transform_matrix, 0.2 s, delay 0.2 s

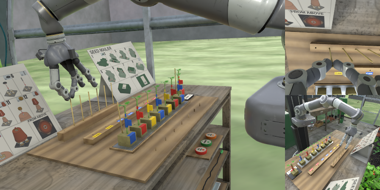R 773 135 160, -2 -7 -100, 18 -98 7, 0, tips 0 -13 176, 30 106 171, 0 11 178, -30 107 170. Camera -17 679 381, 62 -74 -26, -78 -62 -8
matrix: 0.983 0.181 -0.021 0.773 0.179 -0.981 -0.073 0.135 -0.034 0.068 -0.997 0.160; gripper: 0.000; thumb: 0.000 -0.013 0.176; index: 0.030 0.106 0.171; middle: 0.000 0.011 0.178; ring: -0.030 0.107 0.170

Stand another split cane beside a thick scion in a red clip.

matrix: 0.983 0.181 -0.021 0.765 0.179 -0.981 -0.073 0.133 -0.033 0.068 -0.997 0.182; thumb: 0.000 -0.010 0.174; index: 0.030 0.105 0.171; middle: 0.000 0.005 0.176; ring: -0.030 0.108 0.170
